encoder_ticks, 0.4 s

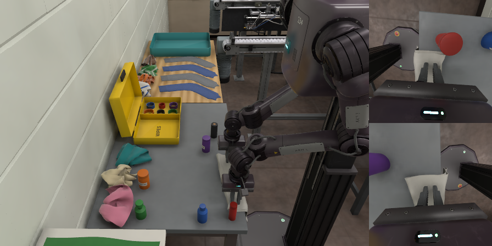R joints -23 -1 -27 94 34 -70 81, 272 -90 14, -1 0 -100, -100 -1 1, 12. L joints -27 -8 -15 96 40 -67 63, 272 134 14, 0 0 -100, 100 0 0, 12. Torso joints 930. Base. Camera 424 869 905, 4 -81 -59, -100 -4 -2
1784,2031,1746,3115,2440,1247,2968,12,1746,1953,1873,3140,2497,1282,2769,12,930,0,0,2048

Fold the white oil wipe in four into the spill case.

1814,2020,1758,3088,2433,1237,2964,12,1784,1952,1879,3110,2498,1268,2768,12,929,0,0,2048
